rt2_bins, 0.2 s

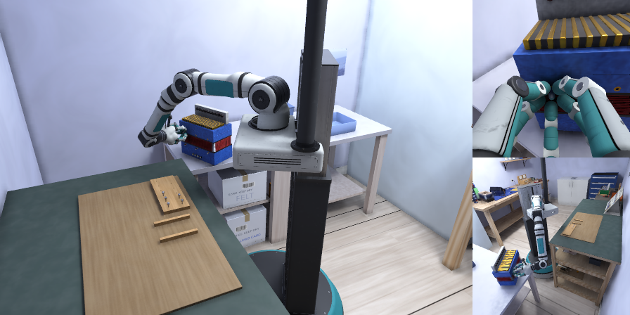R 522 -494 801, -43 -87 -23, -37 40 -84, 16, tips 0 -16 146, 16 -5 147, 9 13 146, -10 13 146, -15 -5 147. Base. Camera 38 1203 1510, 10 -89 -44, -99 -11 -1

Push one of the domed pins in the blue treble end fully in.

0 133 135 128 131 126 128 229 128 128 128 128 128 128 128 128 128 128 128 128 128 128 128 128 128 128
